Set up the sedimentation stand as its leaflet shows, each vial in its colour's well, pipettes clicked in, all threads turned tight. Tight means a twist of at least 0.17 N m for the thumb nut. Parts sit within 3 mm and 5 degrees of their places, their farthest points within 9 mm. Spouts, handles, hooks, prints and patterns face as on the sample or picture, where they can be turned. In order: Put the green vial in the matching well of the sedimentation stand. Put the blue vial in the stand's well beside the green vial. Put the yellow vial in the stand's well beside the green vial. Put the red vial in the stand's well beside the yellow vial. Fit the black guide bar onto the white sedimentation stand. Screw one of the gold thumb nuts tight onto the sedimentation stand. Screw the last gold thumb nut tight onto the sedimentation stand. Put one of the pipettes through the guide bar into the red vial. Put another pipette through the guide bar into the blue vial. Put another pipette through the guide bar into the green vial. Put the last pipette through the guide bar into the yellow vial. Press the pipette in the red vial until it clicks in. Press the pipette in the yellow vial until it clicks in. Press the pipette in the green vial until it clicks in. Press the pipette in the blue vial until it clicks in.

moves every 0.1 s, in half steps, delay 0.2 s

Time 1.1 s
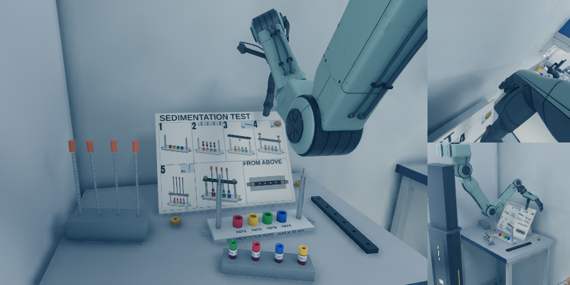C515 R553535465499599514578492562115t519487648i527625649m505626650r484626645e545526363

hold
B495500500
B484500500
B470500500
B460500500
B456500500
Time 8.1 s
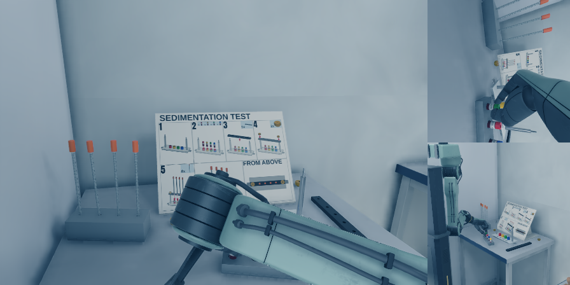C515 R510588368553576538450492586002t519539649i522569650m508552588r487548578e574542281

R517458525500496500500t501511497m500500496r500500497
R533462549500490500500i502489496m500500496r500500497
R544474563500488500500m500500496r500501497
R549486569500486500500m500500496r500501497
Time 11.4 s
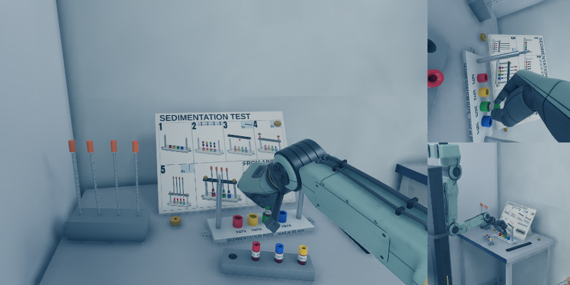C515 R535586405541577550430491571005t519539649i522570650m508554576r487552567e568542278

R500498500t501496500i500504500
R500494500t501492500i499510500m500498504r500498504
R500482500t500491500i498511500m500499504r500497507
R498470496t500495500i498507500m500499509r500497508
R495466480500510500500m500500506r500499507
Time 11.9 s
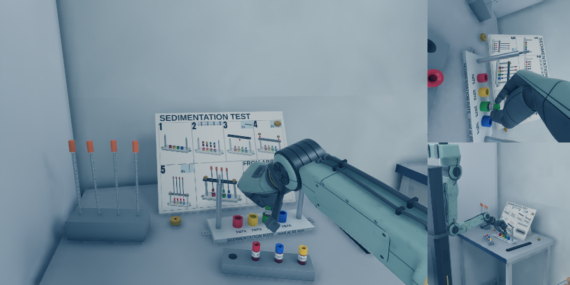C515 R535586405541577550430492571011t520534649i522575650m508554577r487551568e568542278

R492468461500520500500m500500503r500500505
R490478447499528498500m500500503r500500503
R491492440499532498500
R491500436499534498500
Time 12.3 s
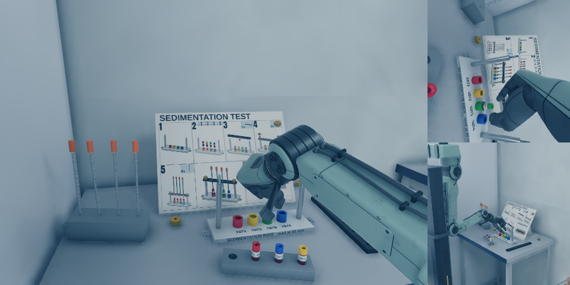C515 R534580402543577547433492574019t519529649i520583650m508553584r487549577e569542276

R494502432499534498500m500500503
R496500428499536498500
R498498428499534498500
R498500432499530498500
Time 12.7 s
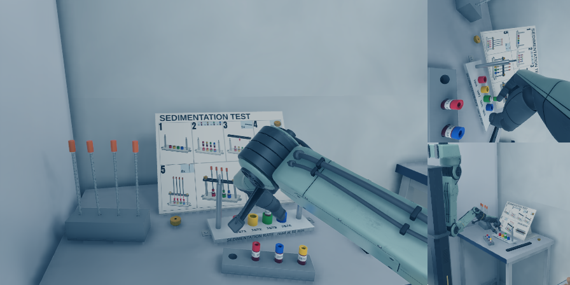C515 R533578385555576534456492589019t520529649i520583650m508552587r487549579e574541275

R500504440498526501500
R500510458498520501500
R499514476497512499500
R500510491
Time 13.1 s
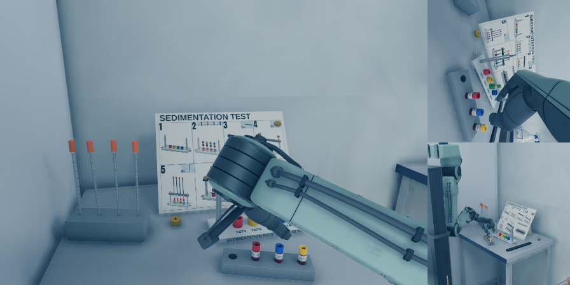C515 R532578372561576523475491596019t520529649i520583650m508552589r487549579e576541277

R501504497499502498500
hold
hold
R500514500t500502500i500498500
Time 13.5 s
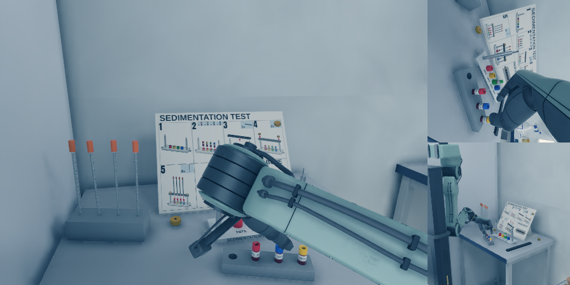C515 R533580367562576518482492598019t520529649i520583650m508552589r487549579e576541278

R499526498t500505500i501495500
R499530498i501495500
R500528500t500504500i501495500
R500520500t500504500i500495500
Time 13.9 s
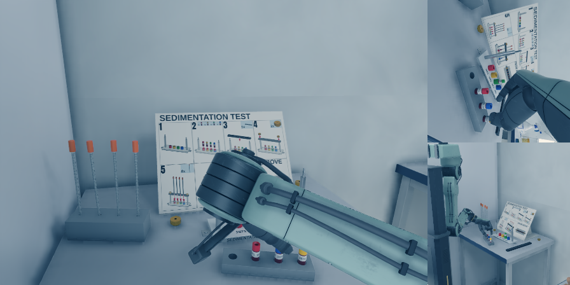C515 R533583366563576517482492598016t520531649i520581650m508552589r487549579e576541278

R500512500t500504500i500495500
Rt500504500i500495500
R500502500t500504500i501495500
Rt500504500i501495500
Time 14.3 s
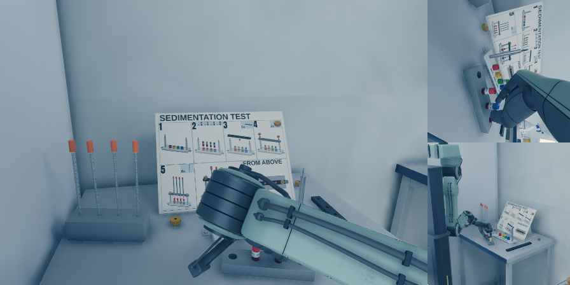C515 R533587366563576518482492598007t520537649i521574650m508552589r487549579e576541278

Rt500501499i500498499
Rt500505498i500494497m500500499r500500499
Rt501509497i502490496m500500496r500500496
R500496500t501511497i502490497
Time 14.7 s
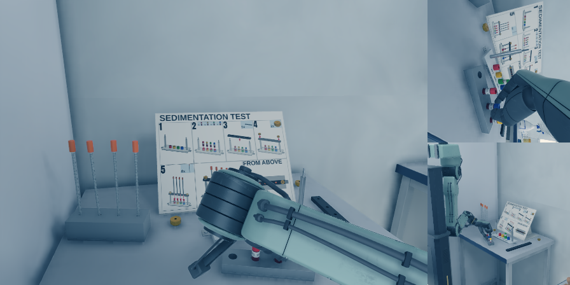C515 R533588366563576517482492598003t520539649i521571651m508552589r487549579e576541278

R500482500m500500496r500500496
R502466504m500500496r500500497
R509460527500494500500m500500496r500500497
R515462553500486500500m500500496r500501497
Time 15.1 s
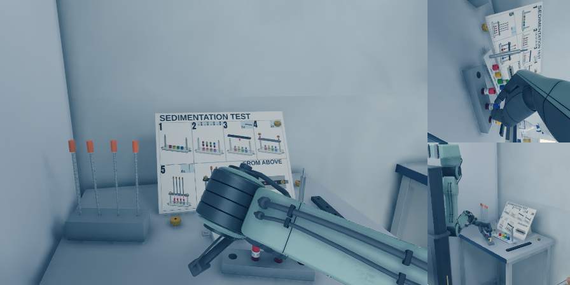C515 R533586366563576517482492598002t520540648i522569650m508552585r487549575e576541278

R524476577500482500500
R529488592500478500500t502510497m500500496r500501497
R530492599500476500500
R529492597502474499500m500501497r500501497
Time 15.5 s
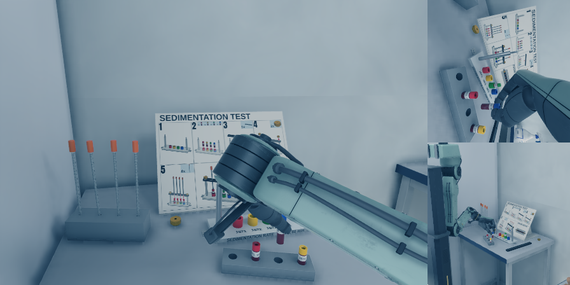C515 R535579375561576521476493597002t519540648i522569650m508553580r487549571e574541277

R526492590503476501500
R522494576503480501500
R516502555503486501500
R509512531503492501500
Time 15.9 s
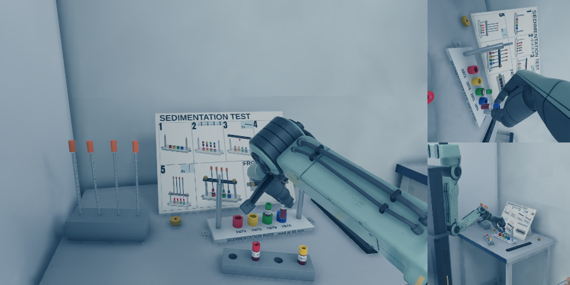C515 R541577396557576531459494591002t519540648i522569650m508553577r487550568e568542280

R503508514
R500502504500498500500
R500500500
Rt503510497r499501500
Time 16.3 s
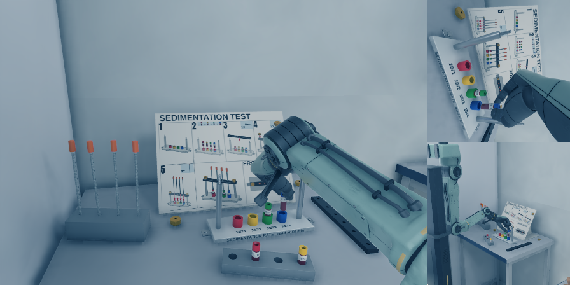C515 R544578407553576536451492587002t519540648i522569650m508554576r487551568e566542283

hold
R500504500500498504500
R502510499502498508500
R504514498501498506500
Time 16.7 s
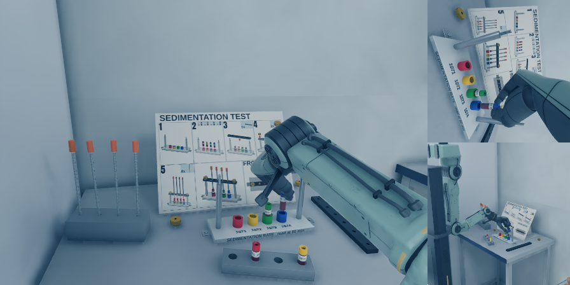C515 R544578407553576537451493587002t520540648i522569650m508554576r486551567e566542283

R502516499
R500520500
R498526501
R500524500
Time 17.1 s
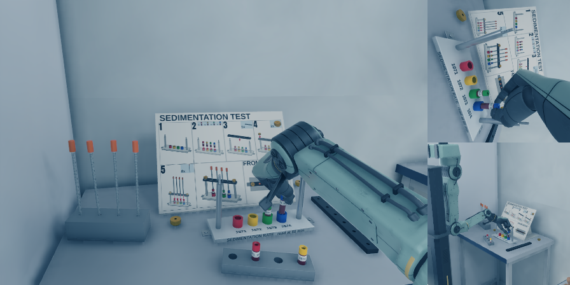C515 R545581407549578538450490586002t521540648i522569650m508554576r486552567e566542281

R500516500
hold
R499502498
hold
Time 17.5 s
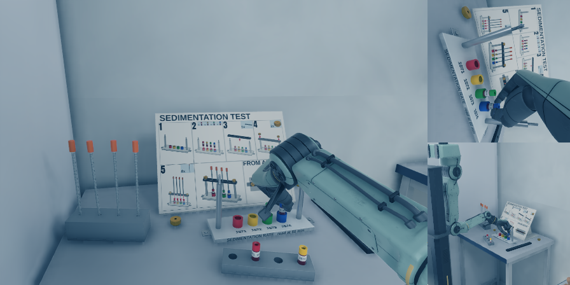C515 R544586407549578538450490586002t521540648i522569650m508554576r486552567e566542281

hold
R500502500t502507498i501493498
Rt500503499i500498499
Rt500499500i500501500
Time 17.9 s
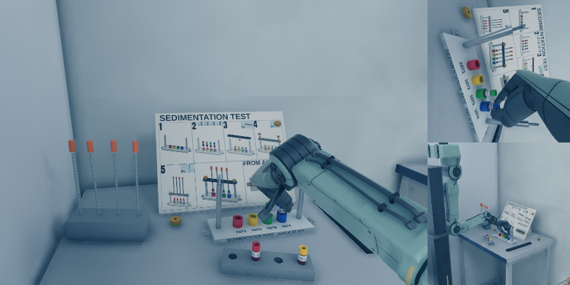C515 R544586407549578538450490586002t521540648i522570650m508554576r486552567e566542281

hold
R500500500
Rt501499500i500501500
R500498500t501497500i500503500
R500494500t500492500i499509500m500500502r500499503
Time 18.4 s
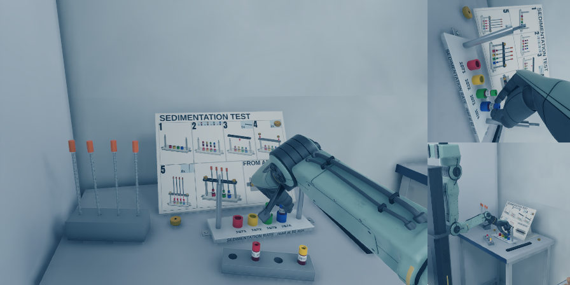C515 R544586407549578538450490586005t520539648i522571650m508554576r486552567e566542281

R500480500t499491501i498510500m500497505r500499506
R500468496500502500500t499494501m500499508r501499506
R497462470500512500500t499498500m500500507r501499506
R495466440499522498500m500500503r500499505
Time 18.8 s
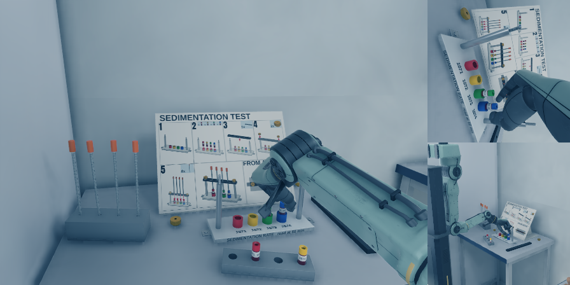C515 R544583407549578538450490586017t520530649i521581650m508552580r486550572e566542281

R496480419501530497500m500500503r500498505
R497494408500536496500r500499503
R500502404498538496500m499500503
R500502404498538496500m499500503
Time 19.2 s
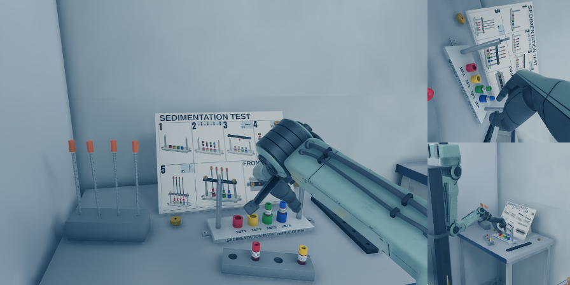C515 R544577392556578528466490594018t519530648i520583650m509552586r486548579e570542277

R500502413498534496500
R499504425496530497500m500501502
R501512446496522497500m500501501
R500516469496514497500
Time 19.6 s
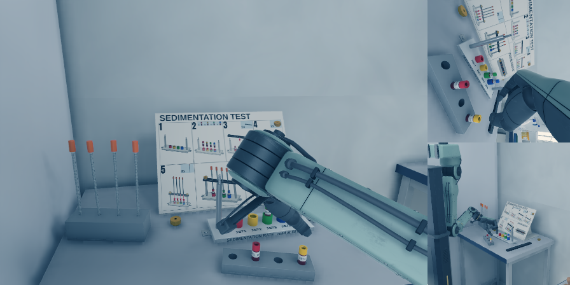C515 R544578372563577513491491599018t519530648i520583650m508552589r487548579e576541275

R500512487
R500504496
hold
R500500500500500500500
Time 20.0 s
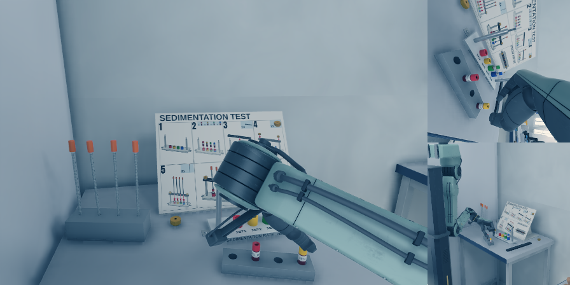C515 R544580365564576506499492600019t519530648i520583650m508552589r487548579e576541276

R500502500t500501500i500498500
R500514500t500504500i500495500
R498526501i500495500
R498528501t500503500i500494500
R500526500t500503500i501495500
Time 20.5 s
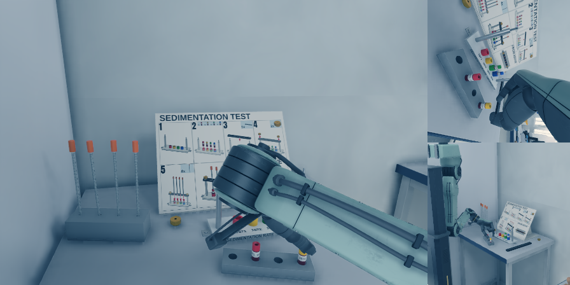C515 R544581365564576506499492600016t519531648i520581650m508552590r487548579e576541276

R500520500t500503500i501494500
R500512500t500503500i501494500
R500504500t500503500i501495500
Rt500503500i501494500
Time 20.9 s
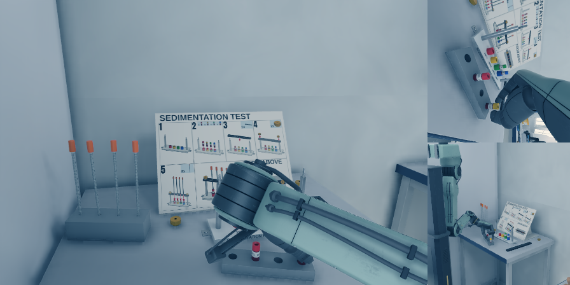C515 R544587365565576506499492600008t520536648i521573650m508552590r487548579e576541276

Rt499504500i500494500
Rt500501500i500497499
Rt501506498i501494497m500500498r500500498
Rt502510497i502490496m500500496r500500496
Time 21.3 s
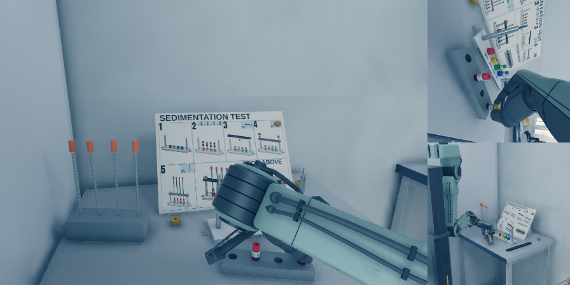C515 R544587365564576506499492600004t519538649i522569651m508552590r487548579e576541276

R500498500t501511497i502490496
R500484500t501511497i502489496m500500496r500500497
R498466501m500500496r500500497
R493456512500492500500m500500496r500500497
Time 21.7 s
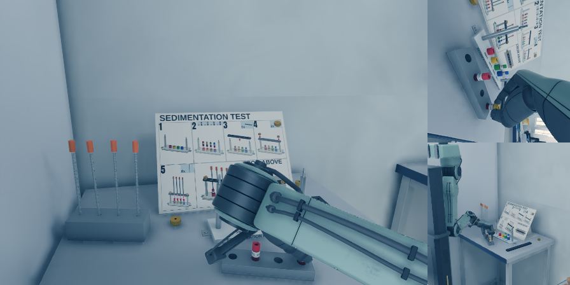C515 R544587365564576506499492600003t520538648i522568650m508553586r487549576e576541276

R485458525500482500500m500500496r500501497
R479472539498472501500m500500496r500501497
R474488548497466499500
R474494551499466498500m500500497r500501497
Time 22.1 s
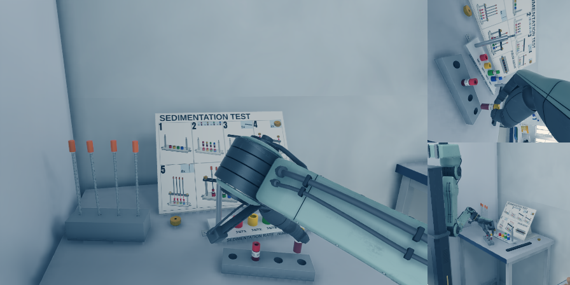C515 R541578369563576512490493599002t519539648i522568650m508553581r487549572e576541276

R474498551500464500500
R475498550498464501500m500501498r500501498
R478496546500464500500
R481496543501462502500
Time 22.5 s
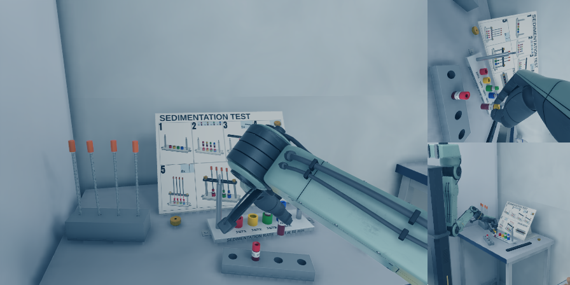C515 R536577381559576527464495593003t519539648i522568650m508553577r487550568e574541276

R483496539501462502500
R486494536501464502500
R487494533503464501500
R486496531504464503500
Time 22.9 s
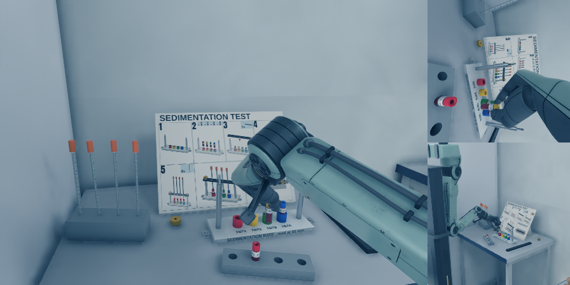C515 R531576391549577541440496580003t519539648i522568650m508554576r487551568e572541275

R486498531502466504500
R487500528502468504500
R488504521501472502500
R492512515501482502500
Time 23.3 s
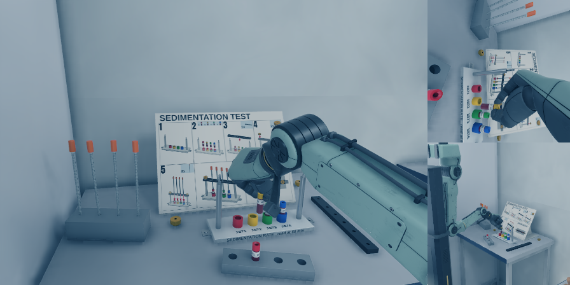C515 R527575399536576554421493561003t519539648i522568650m508554576r487551568e570541275

R495516509501490502500
R497512504
R501504502500498500500t503511497i501490497m500500499r500501499
R500500500
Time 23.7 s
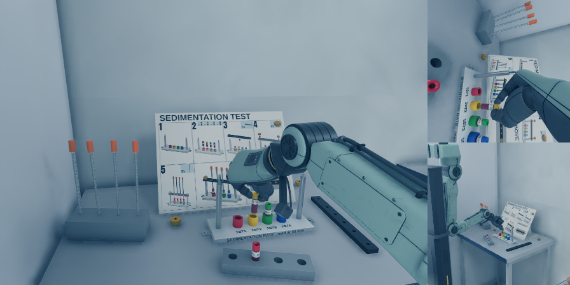C515 R526578402528576558414493551003t519539648i522568650m508554576r487551568e568542276

hold
hold
R500504500501500497500
R498510501503500496500
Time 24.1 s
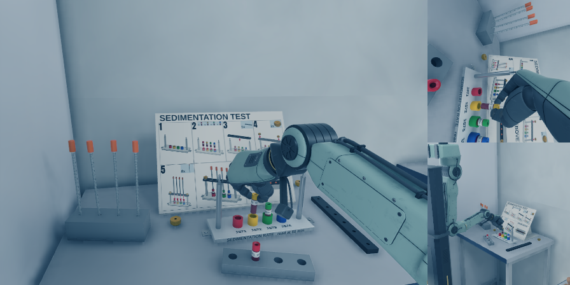C515 R525578402528577558414492551003t521539648i522568650m508554576r487552567e568542276

R497514499
R499518498
R500522500
R500524500
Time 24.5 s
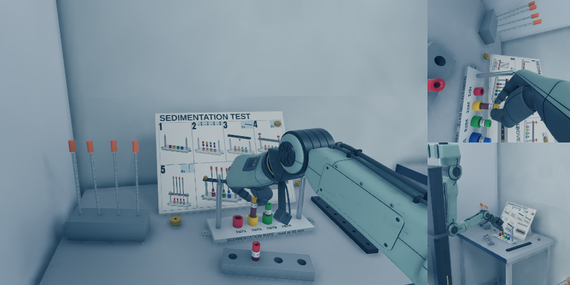C515 R525580402529575559414493551003t521539648i522568650m508554576r487552567e568542276

R500522500
R500516500
R500508500
R500502500
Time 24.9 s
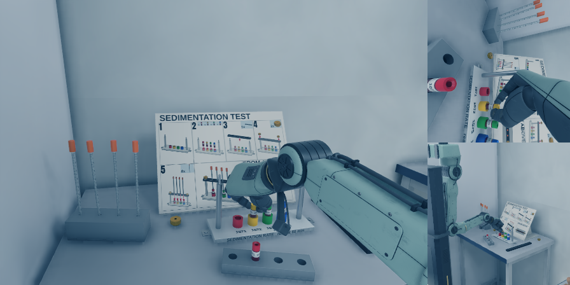C515 R525585402529575559414493551003t521539648i522568650m508554576r487552567e568542276

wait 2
R500502500t500505499i501494498
Rt500499500i500499500
Ri500501500
hold
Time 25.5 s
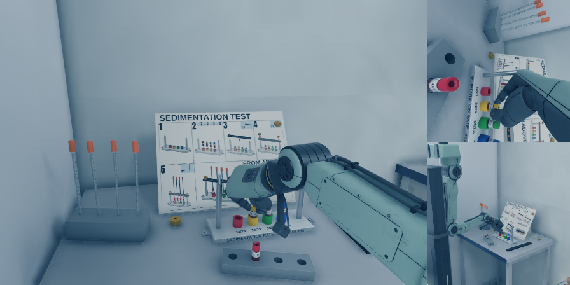C515 R525586402529575559414493551003t520539648i522568650m508554576r487552567e568542276

R500500500t501500500i500501500
Rt501499500i500501500
R500498500t500495500i499505500m500500501r500500501
R500494500t499491500i498512499m500500502r500498506
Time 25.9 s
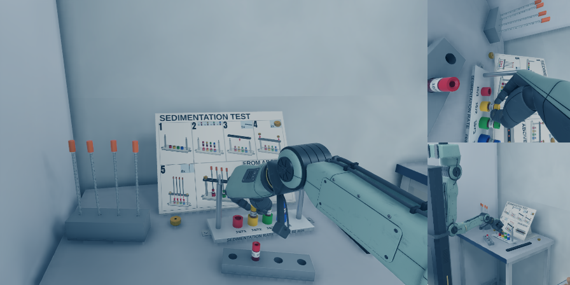C515 R525586402529575559414493551006t520537648i522570651m508554576r487552567e568542276

R500484500t499491500i498512499m500499508
R502472499t500495500i499507500m500499506r500499506
R508462489491500504500t500499500m500499508r500499506
R515460475482498509500t500502500m500500506r500499506
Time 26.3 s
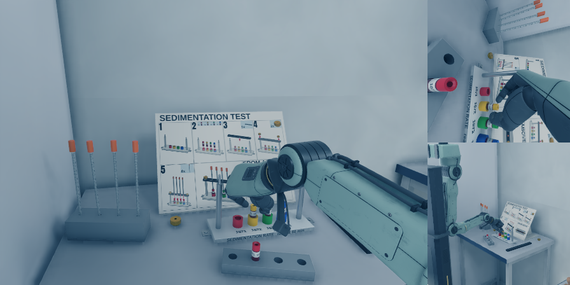C515 R525585402529575559414493551016t520531648i521578650m508554577r487550571e568542276

R514470464477494511500m500500506r500499504
R506486457471494514500m500500503
R498496454469496515500m500500502r500500501
R492500453469496515500
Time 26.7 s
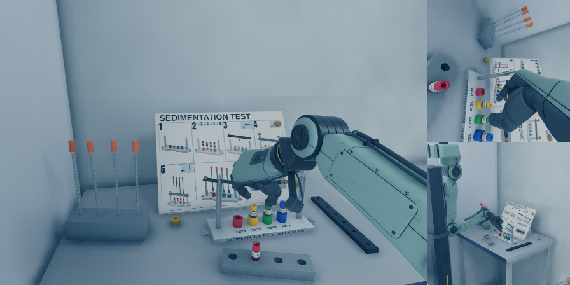C515 R527577397523583551413494549019t520529648i520583650m508552588r487549579e568542275

R492502453469496515500
R495502453469496515500
R498500454469494515500
R498498454469494513500
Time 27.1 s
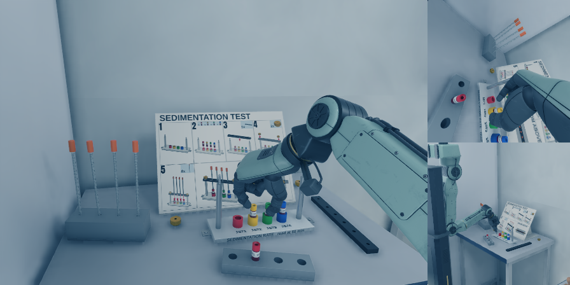C515 R526577386511594532412494548019t520530648i520583650m508552589r487549580e567542275

R498500459470496512500
R496504464474496510500
R496512473483498506500
R496516482491498504500
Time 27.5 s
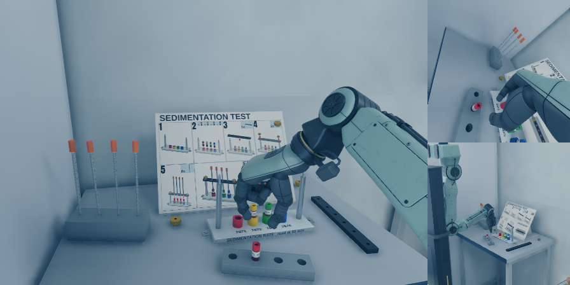C515 R525577376502599513411495545019t520530648i520583650m508552590r487549580e565542277

R497512490495498503500
hold
hold
hold
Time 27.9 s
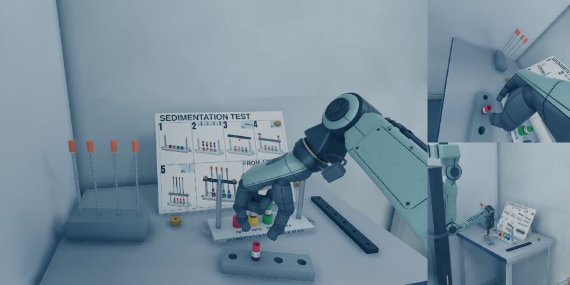C515 R524580370496600502410496544019t520530648i520583650m508552590r487549580e565542277

R496512493t499502500i500496500
R495526485t500504500i501494500
R497530488i501494500
R498524496t500503500i501494500
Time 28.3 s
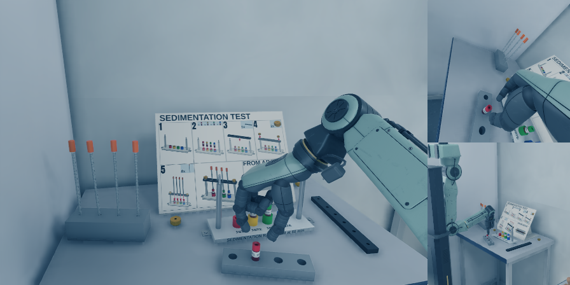C515 R523581370496600501410496544018t520530648i520582650m508552590r487549580e565542276

R498518501t500503500i500494500
R500512500t500503500i500494500
R500506500t500503500i501494500
Rt500504500i501494500
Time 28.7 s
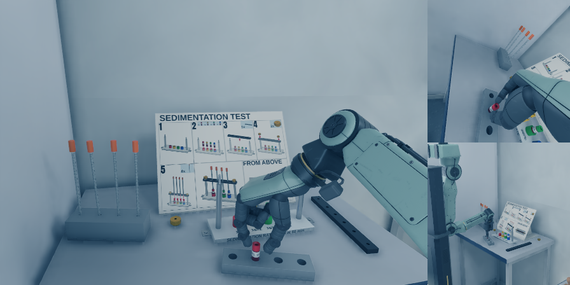C515 R523586368496600502410496544010t520534648i521575650m508552590r487549580e566542274

R500500500t500504500i501494500
Rt500501500i500497499
Rt500505498i501493497m500500498r500500498
Rt501510497i502489496m500499496r500500496
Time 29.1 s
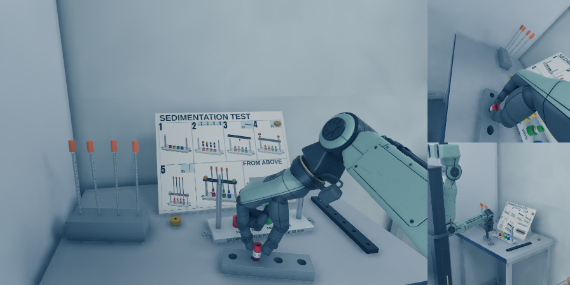C515 R523587368496600502410496544004t520537649i522569651m508552590r487549580e566542274

R500498500t501512497i502489496
R500484500i502489496m500500496r500500497
R501468502500502500500m500500496r500500497
R499460521500508500500m500500496r500500497
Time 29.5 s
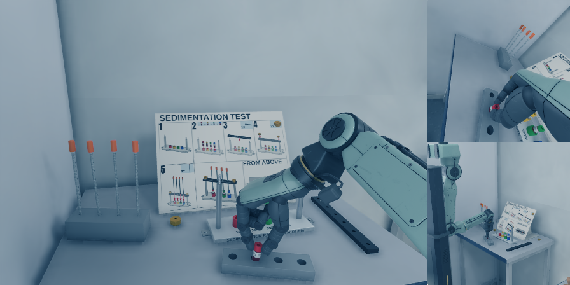C515 R523587368496600502410496544002t520538648i522567650m508551586r487549576e566542274

R499460543500516500500m500500496r500501497
R498470568500524500500m500500496r500501497
R496484584498530501500
R495490589500534500500m500501497r500501497
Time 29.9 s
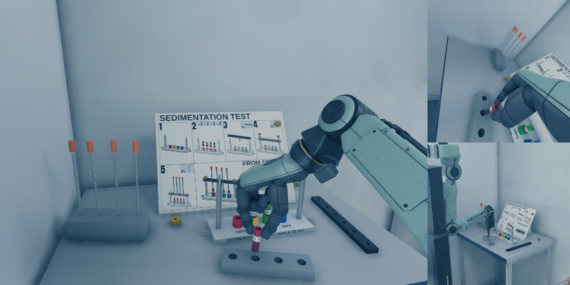C515 R523579373496600502413496550002t519538648i522567650m508552581r487549572e565542278

R493490586500534500500
R484492572502530499500
R475498559502524499500t502511497m500501498r500501498
R475508536502516499500
